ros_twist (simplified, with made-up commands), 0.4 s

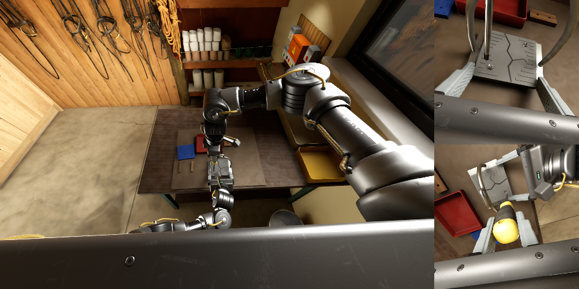R 472 -4 224, 0 3 -100, -99 10 0, 32. L 458 -34 34, 82 1 -57, 1 -100 0, 101. Base. Head -2 55. Camera 122 -2 819, 57 -3 -82, -4 -100 0

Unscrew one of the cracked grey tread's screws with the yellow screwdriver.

right_twist: {linear: {x: 0.002, y: 0.004, z: -0.022}, angular: {x: -0.06, y: 0.01, z: -0.06}}
right_gripper: {position: 0.000}
left_twist: {linear: {x: 0.000, y: 0.000, z: 0.000}, angular: {x: 0.00, y: 0.00, z: 0.00}}
left_gripper: {position: 0.091}
cmd_vel: {linear: {x: 0.000, y: 0.000}, angular: {z: 0.000}}
head: {pan: 0.00, tilt: 0.00}
